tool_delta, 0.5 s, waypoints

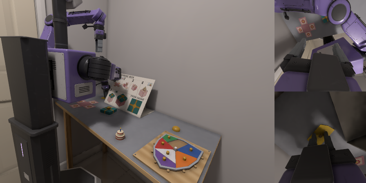R -278 378 1197, 10 99 6, 52 0 -85, 28. L -268 -42 907, 0 100 0, 42 0 -91, 94. Base. Camera 399, 2 24 97, 100 -8 0

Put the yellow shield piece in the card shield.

R500500499500500500472 L500500500 B500500500
